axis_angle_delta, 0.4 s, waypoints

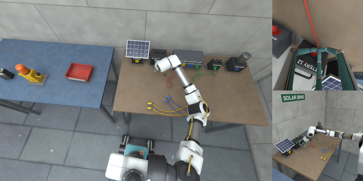R 826 -60 49, 59 7 -81, -13 99 0, 3, tips 0 -8 197, 5 5 197, -1 8 198. Base. Camera 134 4 947, 42 8 -91, 18 -98 0

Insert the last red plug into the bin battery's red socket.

position: -0.2 0.0 0.0; rotation: 0.13 -0.85 0.51 0.6; gripper: 6.3; thumb: 0.0 3.5 -1.7; index: -4.1 -2.6 -2.7; middle: 3.9 -3.0 -2.9
base: 0.0 0.0 0.0
